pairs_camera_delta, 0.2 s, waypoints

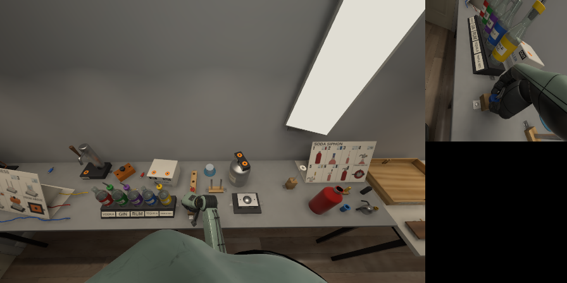R -129 401 909, 0 69 72, -80 -43 41, 19, tips 19 38 148, 28 76 150, 5 76 150, -16 71 146. Base. Head 51 46. Camera 982, 0 -69 -72

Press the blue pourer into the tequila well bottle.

position x=+0 y=+1 z=+0 rotation rx=-0.1 ry=+0.1 rz=-0.1 grip=-15 thumb thumb_x=+3 thumb_y=+21 thumb_z=-7 index index_x=-1 index_y=-16 index_z=-5 middle middle_x=+0 middle_y=-7 middle_z=-3 ring ring_x=+0 ring_y=+1 ring_z=+0 | base forward=+0 left=+0 turn_left=+0.0 | head pan=+0.1 tilt=+0.0
